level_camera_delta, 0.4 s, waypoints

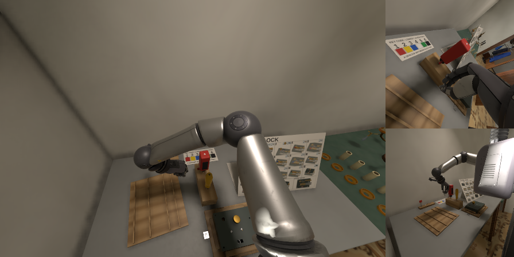R -59 518 273, -1 100 1, 97 1 25, 3, tips 13 32 104, 20 47 105, 5 46 104, -8 35 51. Base. Camera 1512, 0 68 73, 100 0 0

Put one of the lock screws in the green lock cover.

R598529420499568500498t500502500i500499500m500499500r500500500 B500500500
